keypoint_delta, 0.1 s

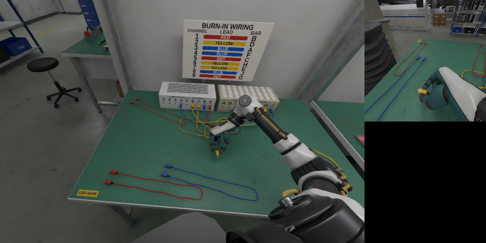R 161 554 350, -5 81 -59, -99 3 12, 2, tips 15 35 123, 16 59 124, 7 45 63, -10 43 56, -22 41 51. Base. Head -25 44. Camera 1435, 1 73 69, 100 -2 0

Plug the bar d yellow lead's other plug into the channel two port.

R501470523501489486512495490t500509497i502491497m500500500r500499500l501500501 B500500500 E501500
